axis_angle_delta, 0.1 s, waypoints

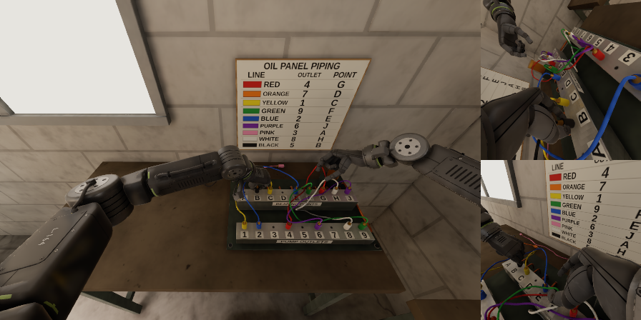R 508 -258 180, -21 58 -79, 95 31 -3, 17, tips 13 19 104, 13 60 105, 5 36 62, -8 34 56, -18 33 50. L 522 -61 89, 27 8 -96, -21 98 2, 3, tips 11 -28 104, 13 -50 106, 6 -37 53, -9 -36 47, -19 -35 43. Base. Head 0 42. Camera 136 -2 570, 74 0 -67, 0 -100 0

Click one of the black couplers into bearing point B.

right position: 0.1 0.0 0.0; gripper: 1.7; thumb: 0.0 0.0 0.0; index: -0.1 0.0 0.0; middle: 0.0 0.0 0.0; ring: 0.0 0.0 0.0; little: 0.1 0.0 -0.2
left position: -0.1 0.3 -0.8; rotation: 0.69 0.72 0.06 0.3; gripper: 0.0; thumb: 0.5 -2.7 -1.2; index: 0.6 2.8 -1.5; middle: 0.0 0.0 0.1; ring: 0.0 0.1 0.0; little: 0.0 0.0 0.0
base: 0.0 0.0 0.0
head: -0.3 0.1
